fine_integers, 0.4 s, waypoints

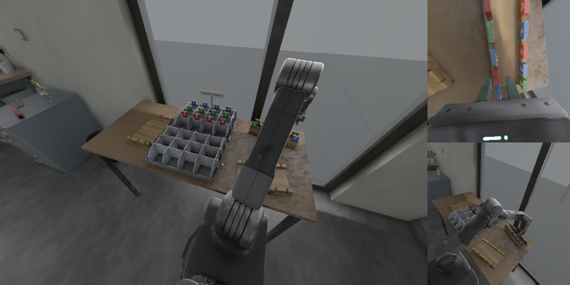R 678 -192 128, 0 0 -100, 98 -22 0, 31. Base. Head 19 46. Camera -91 26 691, 66 23 -72, 33 -95 0
67848,-19197,12778,24477,19666,61,3078,0,0,0,3323,8030

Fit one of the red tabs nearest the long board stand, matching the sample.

67225,-18744,7939,24177,20059,52,3078,0,-2,0,3311,8028
